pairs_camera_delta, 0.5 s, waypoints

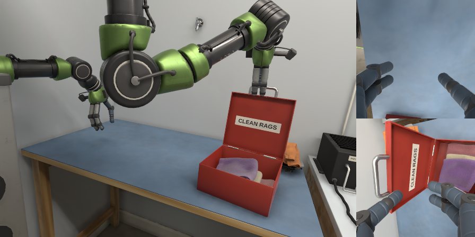R 259 -101 688, 14 76 63, -32 64 -70, 40, tips 0 -29 146, 12 28 146, -12 28 146. L -296 18 878, 16 95 26, 28 -29 91, 70, tips 0 44 145, 12 -43 147, -12 -42 146. Base. Camera 397, 7 -97 -25

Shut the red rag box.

R: position x=+45 y=-57 z=+58 rotation rx=+3.5 ry=+10.2 rz=+4.2 grip=-1 thumb thumb_x=+0 thumb_y=+0 thumb_z=+0 index index_x=+0 index_y=+0 index_z=+0 middle middle_x=+0 middle_y=-1 middle_z=+0 | L: position x=+0 y=+0 z=+0 grip=+1 thumb thumb_x=+0 thumb_y=+0 thumb_z=+0 index index_x=+0 index_y=+0 index_z=+0 middle middle_x=+0 middle_y=+0 middle_z=+0 | base forward=+0 left=+0 turn_left=+0.0
